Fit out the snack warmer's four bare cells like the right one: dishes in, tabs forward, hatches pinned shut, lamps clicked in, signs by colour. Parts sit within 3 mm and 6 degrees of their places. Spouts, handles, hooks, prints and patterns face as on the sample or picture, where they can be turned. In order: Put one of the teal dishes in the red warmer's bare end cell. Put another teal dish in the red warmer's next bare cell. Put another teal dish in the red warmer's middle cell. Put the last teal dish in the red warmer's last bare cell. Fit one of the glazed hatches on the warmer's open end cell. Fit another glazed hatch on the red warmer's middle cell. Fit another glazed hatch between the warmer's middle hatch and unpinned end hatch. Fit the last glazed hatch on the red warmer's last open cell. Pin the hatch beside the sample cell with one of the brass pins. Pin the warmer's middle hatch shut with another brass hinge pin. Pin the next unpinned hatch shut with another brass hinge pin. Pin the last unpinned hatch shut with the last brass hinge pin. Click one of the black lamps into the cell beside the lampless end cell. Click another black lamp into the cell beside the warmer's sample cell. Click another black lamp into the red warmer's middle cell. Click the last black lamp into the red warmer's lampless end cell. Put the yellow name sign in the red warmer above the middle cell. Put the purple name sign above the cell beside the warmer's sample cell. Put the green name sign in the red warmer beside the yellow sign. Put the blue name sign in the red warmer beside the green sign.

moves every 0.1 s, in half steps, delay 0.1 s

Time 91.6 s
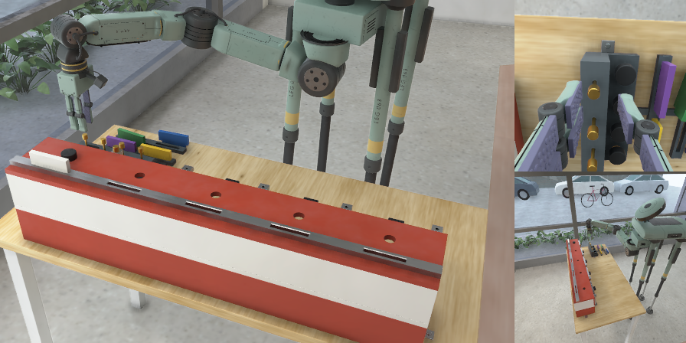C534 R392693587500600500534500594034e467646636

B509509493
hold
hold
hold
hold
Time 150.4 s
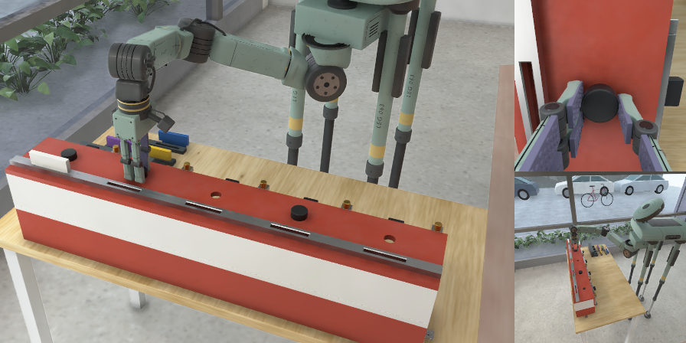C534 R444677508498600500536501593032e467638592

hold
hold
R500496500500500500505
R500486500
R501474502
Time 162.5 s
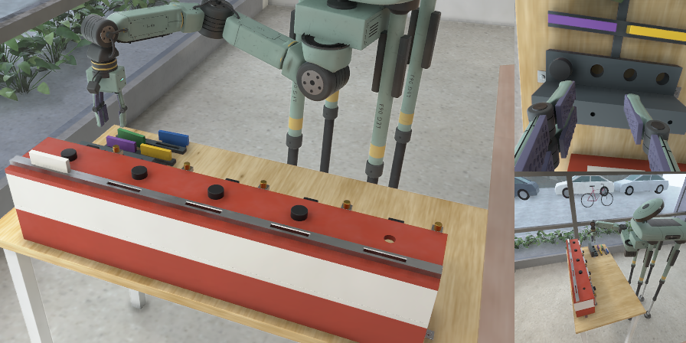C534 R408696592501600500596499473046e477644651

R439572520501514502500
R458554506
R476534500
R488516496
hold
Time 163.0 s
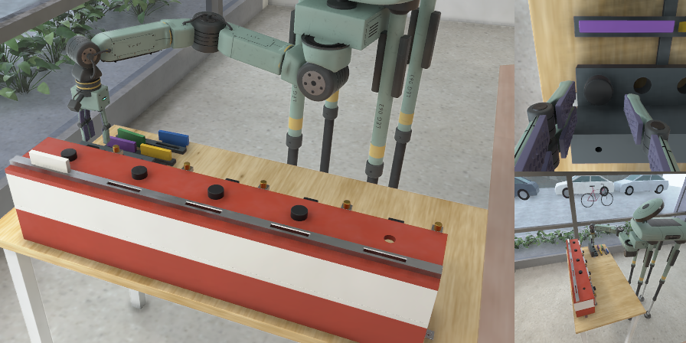C534 R396710597501600500593499464046e472652646

hold
hold
hold
hold
R500508500
R502518499
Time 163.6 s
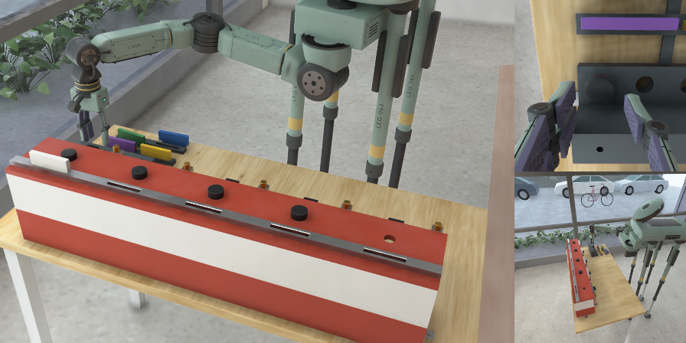C534 R396710596500600500593500464046e472653646

R502532499
R500540500
R500538500
R500528500500500500476
R500512500
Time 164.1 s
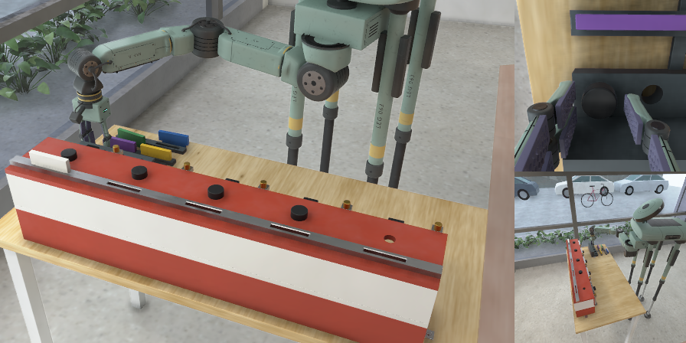C534 R396719596500600500593500464046e471656646

R500504500
hold
hold
R500488500
R502474499
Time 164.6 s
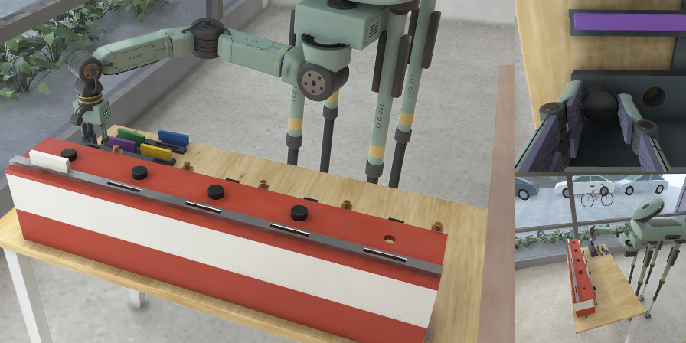C534 R396719596500600500593500464032e471657646

R503452498
R511438498
R530428491
R551424487
R573420480
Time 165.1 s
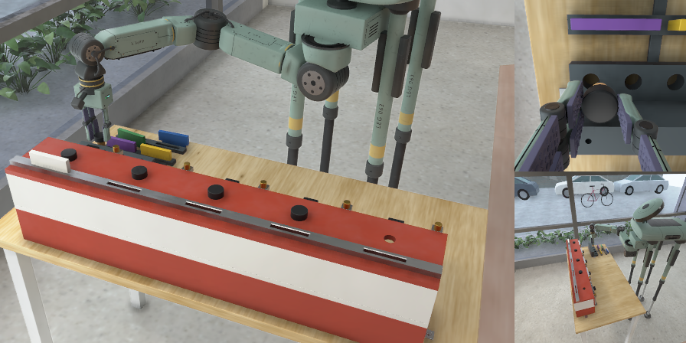C534 R401705595500600500593500464032e473651647

R587416475
R594420471499496498500
R599420464499492498500
R601426460501488497500
R604430454501482497500
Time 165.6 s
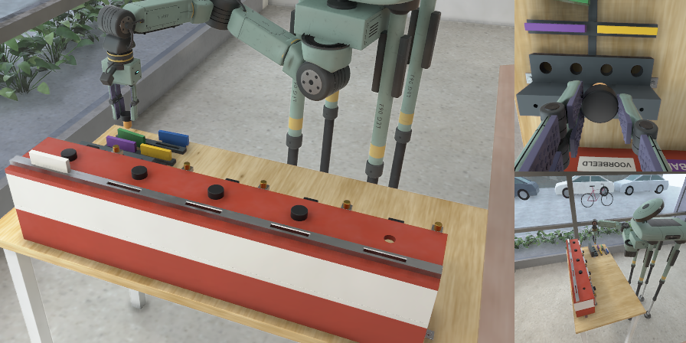C534 R424684587499600500595501468032e481638655

R605436448501476497500
R605442441499472498500
R606450435499466498500e496484483
R604456432501460497500e485492474
R600464427501454497500
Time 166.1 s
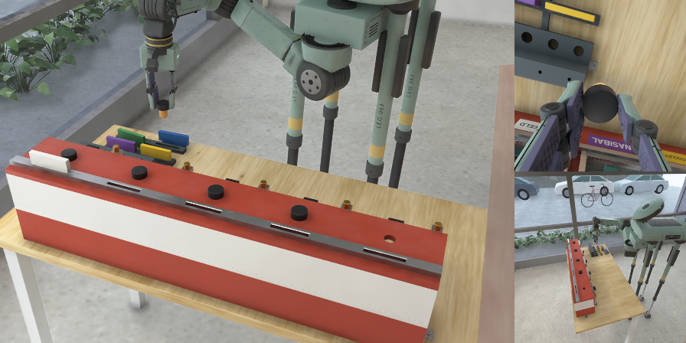C534 R451669573499600500600501492032e485630655

R603468421499450496500e467498448
R601476417499446498500e463502438
R599482414499442498500
R598488412499438498500
R599492407499434498500
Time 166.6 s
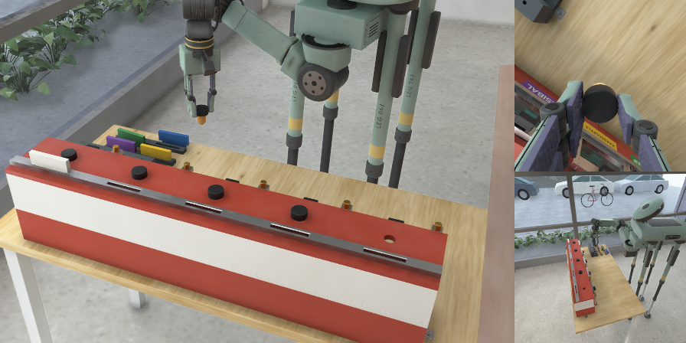C534 R476662552499600500593500538032e477628641

R596498406499434498500
R593500406499432498500
R593500406499432498500
R591500407499432498500
R591500407499432498500
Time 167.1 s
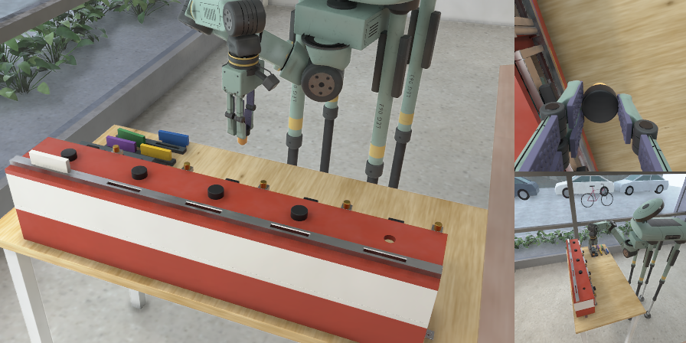C534 R501662528500600501554500584032e470626612

R591500407499432498500
R590502408497434499500e526498374
R591502407497432499500
R591500407497432499500
R592500404499432498500
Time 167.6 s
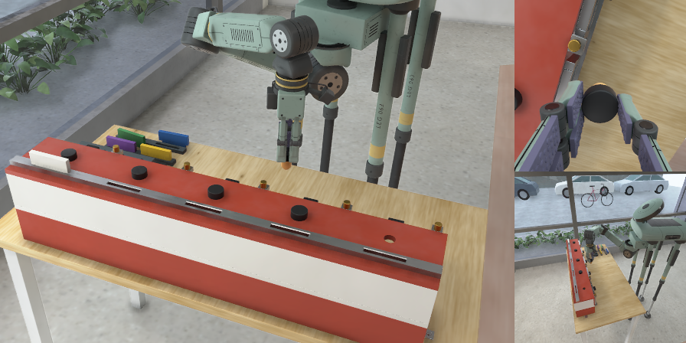C534 R525662504500600501496499600032e475626578

R592502404499432498500
R591502407497432499500e571506394
R591502407497432499500e582498403
R589500406497434499500e589502411
R587504407497434499500
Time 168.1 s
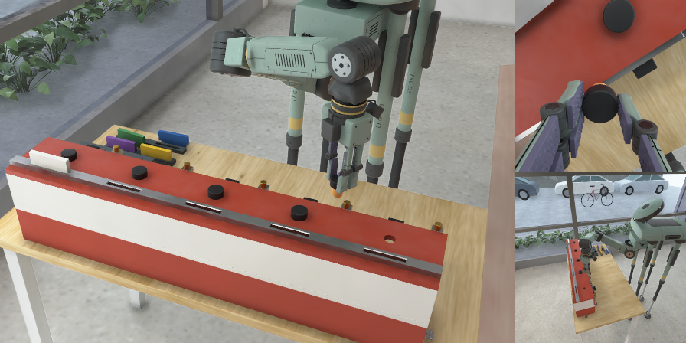C534 R550662480500600501438499579032e493628548

R583506412497438499500
R574512424497446499500
R559514438497456499500
R537520458497470499500
R518520476497484499500
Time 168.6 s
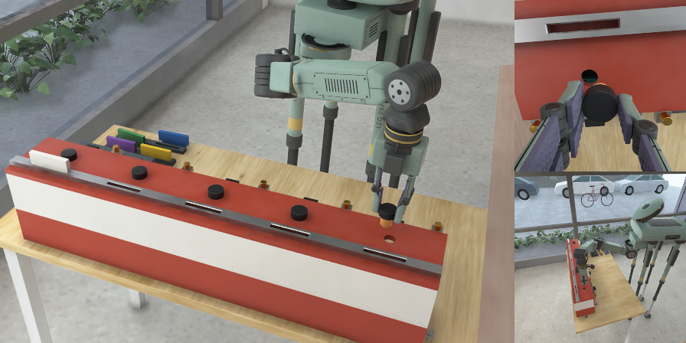C534 R569664461500600501409500541032e517631530

R504514488
R499504496500498500500
hold
hold
R498508501
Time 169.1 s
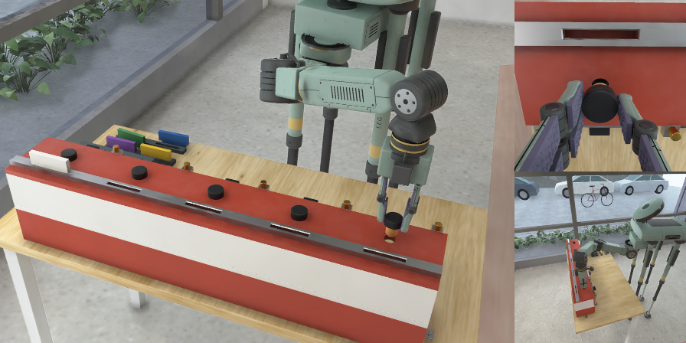C534 R570667458500600501407500536032e520633528

R499516503497500499500
R500530500
R500538500
R500536500
R500528500
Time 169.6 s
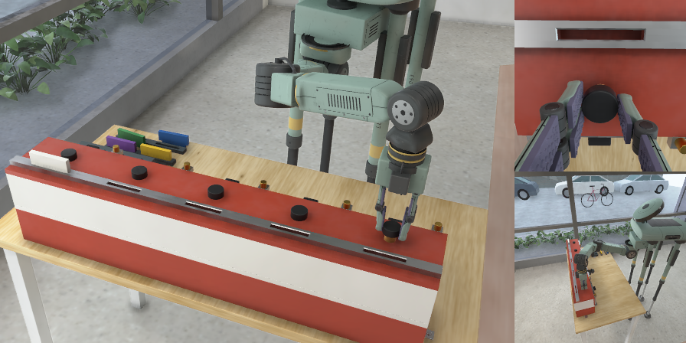C534 R570673459500600499407501536032e517636528

R500522500
R500520500
R500520500
R500524500
R499524498
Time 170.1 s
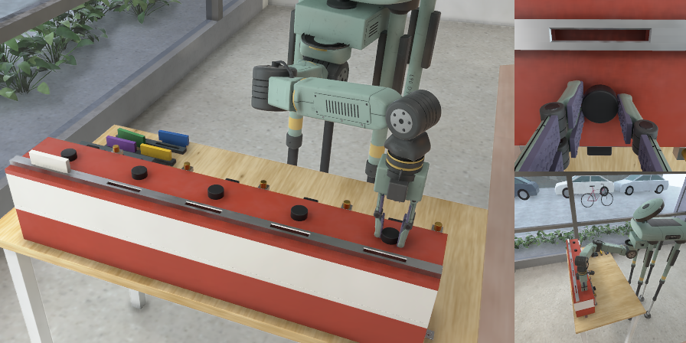C534 R570676459500600499407501536032e515638528

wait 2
R499512498
R499502498503500501510
R500500500
R500498500
hold
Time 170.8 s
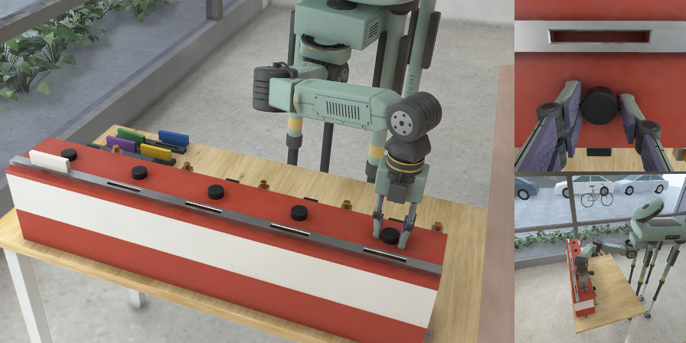C534 R570677458500600500407500536039e516638527

R500496500500500500504
R500488500
R498476501
R493462507500502500500
R483458518500506500488
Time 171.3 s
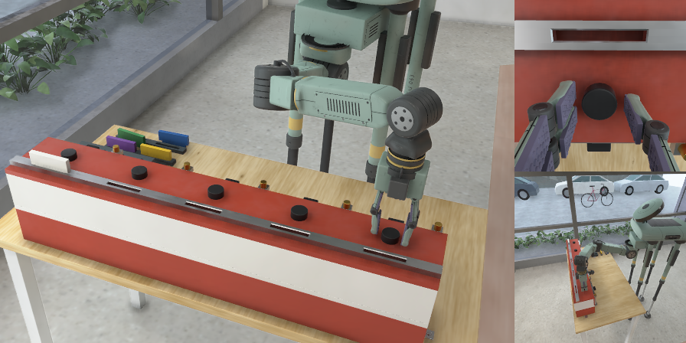C534 R570674459500600500407500536046e516636528

R464466539500512500500
R442478561500518500500
R423494579500526500500
R414504590502530499500
R410514595502530499500
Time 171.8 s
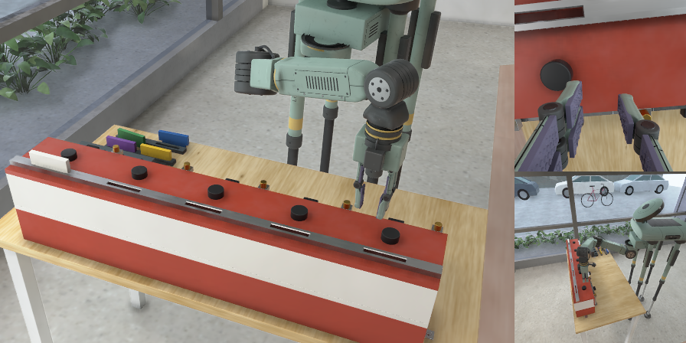C534 R559667470500600499412500548034e503632537

R411520594502528499500
R411524594503530501500
R413526593503530501500
R411528594503530501500
R410530595502530499500
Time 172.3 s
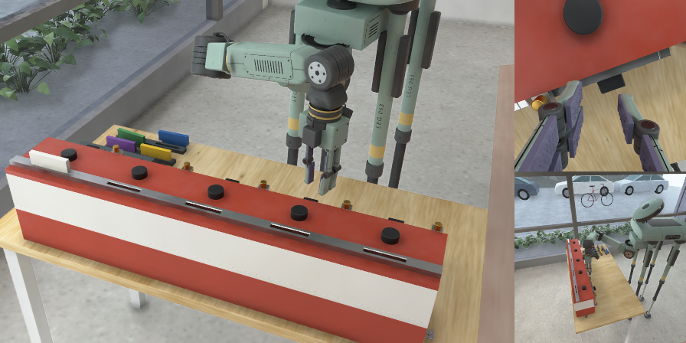C534 R536672494500600499428501569034e479635561

R413530593502530499500
R411534594503530501500
R412534591503530501500e471500636
R414534590502530499500e485490643
R413534593502530499500e492506641
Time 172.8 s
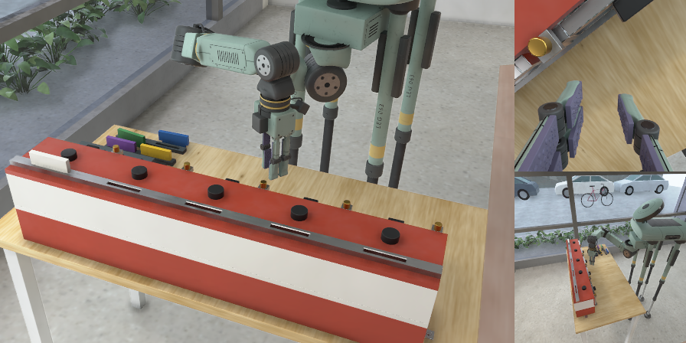C534 R513680518500600499448501586034e466640593

R415534589502528499500
R412536588503528501500
R412536591503530501500e525504630
R415534592501530502500e538494624
R415534592501530502500e540510616
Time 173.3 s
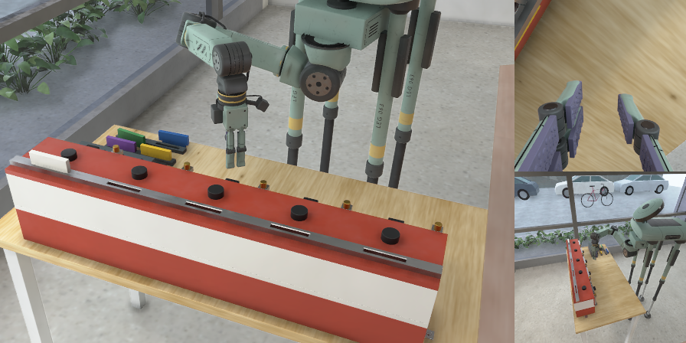C534 R491689542501600499473501596034e467644628

R414536590500528500500e539530604
R414534587500528500500e540532591
R415534589503528501500
R414534590503530501500
R412536591501530502500
